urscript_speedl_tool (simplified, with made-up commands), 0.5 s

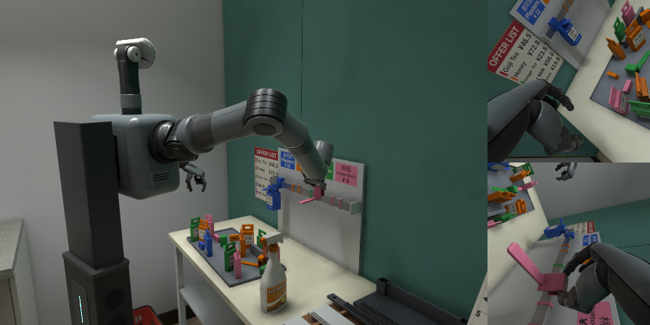R 274 316 1204, 50 77 40, -49 -14 86, 14, tips 16 26 123, 25 68 125, 6 45 64, -14 43 56. L -243 435 1628, 0 98 17, -100 1 -6, 28, tips 17 -16 124, 26 -76 125, 6 -44 75, -13 -40 66. Base. Camera 667, 0 18 98, 100 2 0

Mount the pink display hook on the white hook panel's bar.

right: speedl(in_tool([-0.101, -0.043, 0.068, 0.12, -0.01, 0.15]), a=5)
right: rq_move(254)
right: set_thumb([0.000, 0.000, 0.000])
right: set_index([0.000, 0.000, 0.000])
right: set_middle([0.000, 0.000, 0.000])
right: set_ring([0.000, 0.000, 0.000])
left: speedl(in_tool([0.000, 0.000, 0.000, 0.00, 0.00, 0.00]), a=5)
left: rq_move(181)
left: set_thumb([0.000, 0.000, 0.000])
left: set_index([0.000, 0.000, 0.000])
left: set_middle([0.000, 0.000, 0.000])
left: set_ring([0.000, 0.000, 0.000])
set_base([0.000, 0.000, 0.000])
